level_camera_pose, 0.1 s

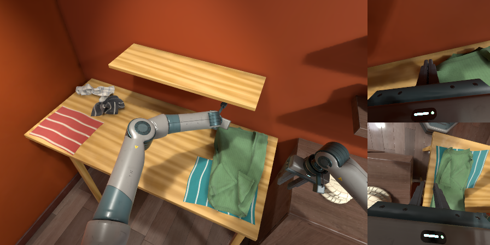R 413 811 421, -15 98 16, -90 -20 40, 30. L 221 908 841, 33 71 62, 88 2 -48, 2. Base. Camera 983, 1 74 67, 100 -2 0
R603703355485598516410480540030 L555727460533571562588502452002 B500500500

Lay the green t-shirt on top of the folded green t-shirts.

L559722459530565570588509454000
